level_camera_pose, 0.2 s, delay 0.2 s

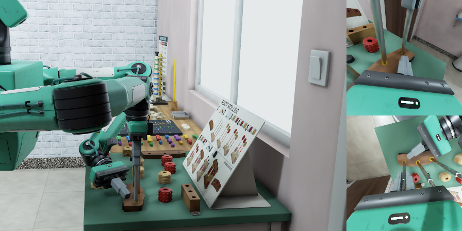R -95 378 1172, 0 100 0, -18 0 98, 11. L -127 492 1197, 61 39 -69, -75 1 -66, 0. Camera 523, 1 20 98, 100 -3 0
R476594543500600500482500598011 L468623549561539431425501434000

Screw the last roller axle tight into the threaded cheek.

R477594543500600499563501578000 L468625549561541432425500434000
